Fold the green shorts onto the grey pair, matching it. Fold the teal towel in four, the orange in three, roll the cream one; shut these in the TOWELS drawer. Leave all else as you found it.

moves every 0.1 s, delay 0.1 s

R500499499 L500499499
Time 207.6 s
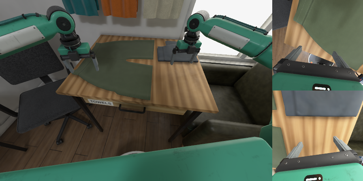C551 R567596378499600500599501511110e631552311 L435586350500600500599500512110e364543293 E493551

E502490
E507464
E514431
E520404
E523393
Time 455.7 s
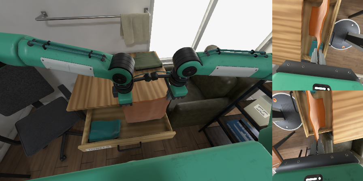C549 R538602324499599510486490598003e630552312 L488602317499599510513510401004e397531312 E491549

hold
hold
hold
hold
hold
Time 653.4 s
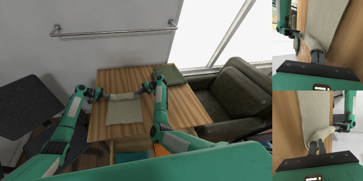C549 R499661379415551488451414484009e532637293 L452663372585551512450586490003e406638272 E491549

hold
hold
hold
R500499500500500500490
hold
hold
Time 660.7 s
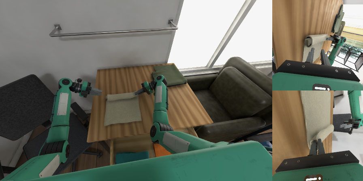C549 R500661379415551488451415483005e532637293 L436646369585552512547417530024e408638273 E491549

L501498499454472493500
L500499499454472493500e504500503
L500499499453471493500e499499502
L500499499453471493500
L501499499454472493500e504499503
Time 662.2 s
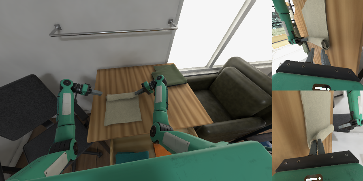C549 R499661379415551488451415483005e532637293 L436649369585552512447580529024e415639274 E491549

L504518500485491498500e541500513
L505518499487492498500e547497516
L506516499489493499500e539494514
L504512499492495500500e526493511
L502507499495497500500e515495509
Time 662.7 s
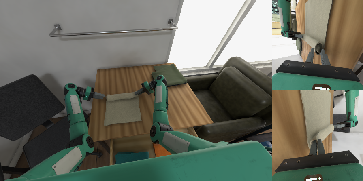C549 R499661379415551488451415483005e532637293 L438659369585552513448585500024e433639279 E491549

L500503499497499500500e507496506
L500500499
hold
hold
L502499499
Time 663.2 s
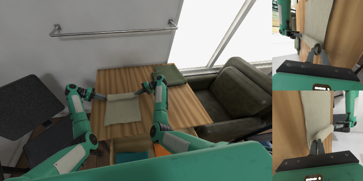C549 R499661379415551488451415483005e532637293 L439660369585552512448585497024e438638281 E491549

L504499500
L505500501
L506500502500499500500
L507499501
L507499501
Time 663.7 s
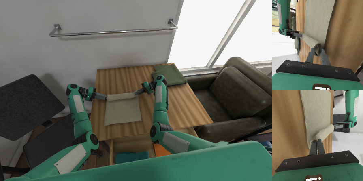C549 R499661379415551488451415483005e532637293 L441660370585552513448585496024e439638281 E491549

L506499500
L505499500501501500500
L505498500
L506498500501501500500
L507498500
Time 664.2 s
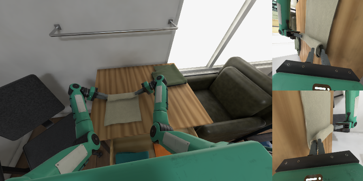C549 R499661379415551488451415483005e532637293 L444660371585552512448585497024e441638281 E491549

L507498500501500500500
L507497500502500500500
L507497500
L507497500501501500500
L507498500
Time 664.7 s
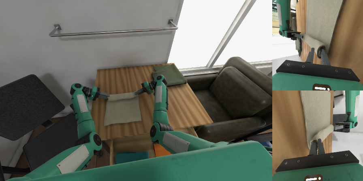C549 R499661379415551488451415483005e532637293 L448659371585552513448585500024e443638281 E491549

L506498500
L506499500501500501500
L506499500
L506499499
L505498499
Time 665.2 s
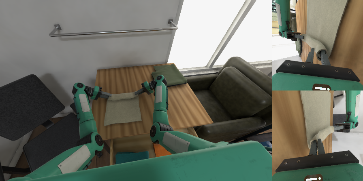C549 R499661379415551488451415483005e532637293 L450659372584552513447585501024e444638280 E491549

L504499500
L502499500
hold
hold
L501498498501501499497
L501498498501501499494
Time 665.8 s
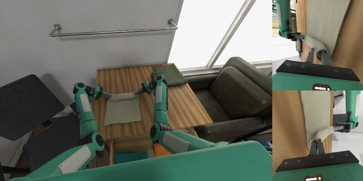C549 R499661379415551488451415483005e532637293 L452659372585552513448585501023e445638280 E491549

L501498498
L501498498
L501499498
L502500499
L502501500
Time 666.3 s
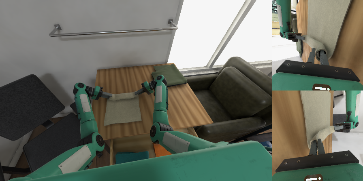C549 R499661379415551488451415483005e532637293 L452659371585551512448585502018e446638280 E491549

L503501500
L503501499
L503501499
L502501500
L501501500
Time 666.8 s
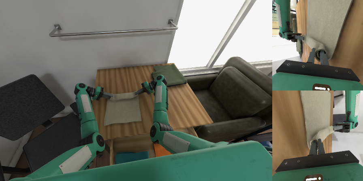C549 R499661379415551488451415483005e532637293 L453660372585551512448585502018e446638280 E491549

hold
hold
L500499499500500500491
L501499499500500500491
L501499499501500500495
